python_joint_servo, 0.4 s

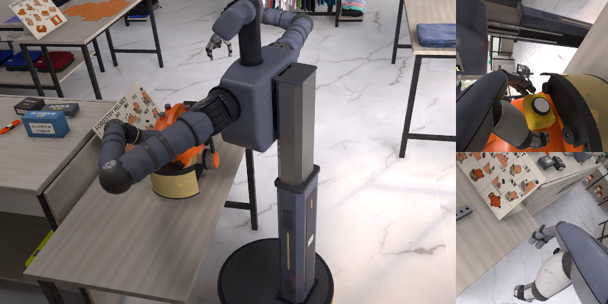R joints 103 83 -97 88 114 -66 -38, 509 -461 326, 0 0 -100, 76 64 1, 72, tips 15 3 125, 24 91 126, 6 90 125, -10 41 66, -21 39 60. L joints 62 72 -73 120 129 -76 -137, 338 189 234, 19 -58 -79, 95 32 -1, 68, tips 15 -6 124, 24 -88 125, 6 -89 125, -10 -40 66, -21 -40 59. Torso joints 737. Base. Camera -659 1126 1163, 49 -65 -58, -83 -54 -9
right.servo_j([1.790, 1.447, -1.688, 1.543, 1.985, -1.144, -0.672])
right.gripper.move(0.072)
right.move_thumb(0.015, 0.003, 0.125)
right.move_index(0.024, 0.091, 0.126)
right.move_middle(0.006, 0.090, 0.125)
right.move_ring(-0.010, 0.041, 0.066)
right.move_little(-0.021, 0.039, 0.060)
left.servo_j([1.077, 1.265, -1.273, 2.089, 2.247, -1.334, -2.383])
left.gripper.move(0.068)
left.move_thumb(0.015, -0.006, 0.124)
left.move_index(0.024, -0.088, 0.125)
left.move_middle(0.006, -0.089, 0.125)
left.move_ring(-0.010, -0.040, 0.066)
left.move_little(-0.021, -0.040, 0.059)
torso.move(0.737)
base.move(0.000, 0.000, 0.000)

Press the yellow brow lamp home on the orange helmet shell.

right.move_thumb(0.015, 0.003, 0.124)
right.move_index(0.024, 0.090, 0.126)
left.servo_j([1.077, 1.264, -1.273, 2.089, 2.245, -1.334, -2.383])
left.gripper.move(0.056)
left.move_thumb(0.015, -0.012, 0.124)
left.move_index(0.024, -0.082, 0.125)
left.move_middle(0.006, -0.084, 0.125)
left.move_little(-0.022, -0.040, 0.059)
